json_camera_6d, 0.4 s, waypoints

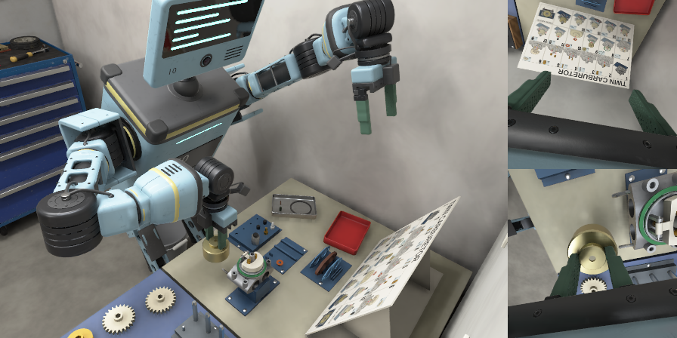R -99 184 965, -4 82 58, 74 41 -53, 36. L 271 -108 801, 21 91 37, 67 -41 62, 110. Base. Camera 833, 3 -82 -57
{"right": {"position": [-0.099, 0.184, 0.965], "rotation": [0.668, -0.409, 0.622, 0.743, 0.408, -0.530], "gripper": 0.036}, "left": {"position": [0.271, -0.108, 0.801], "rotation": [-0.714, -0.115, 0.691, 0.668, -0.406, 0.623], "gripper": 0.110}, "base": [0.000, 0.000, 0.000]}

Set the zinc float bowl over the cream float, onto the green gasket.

{"right": {"position": [-0.037, 0.151, 0.893], "rotation": [0.667, -0.412, 0.621, 0.745, 0.403, -0.532], "gripper": 0.000}, "left": {"position": [0.271, -0.108, 0.801], "rotation": [-0.714, -0.116, 0.690, 0.668, -0.406, 0.623], "gripper": 0.110}, "base": [0.000, -0.001, 0.000]}
